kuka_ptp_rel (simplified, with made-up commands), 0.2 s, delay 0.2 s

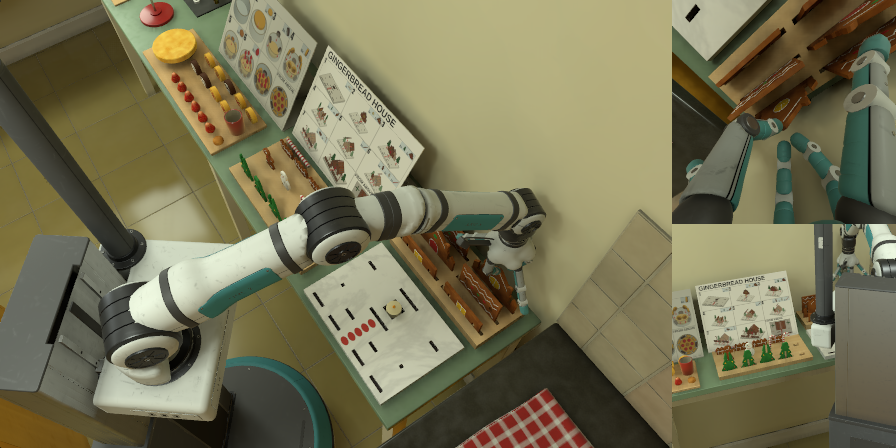R joints -25 67 54 1 55 -14, 717 306 160, 5 4 -100, 79 61 6, 17, tips 0 -16 147, 109 -35 133, 10 13 146, -9 13 146, -109 -35 133. Torso joints 865. Base. Camera 463 -302 1370, -9 50 -86, 99 9 -6

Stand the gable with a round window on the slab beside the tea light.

PTP_REL {A1 -0.04, A2 1.15, A3 -0.38, A4 0.00, A5 -0.77, A6 0.03}
GRIP(17.0)
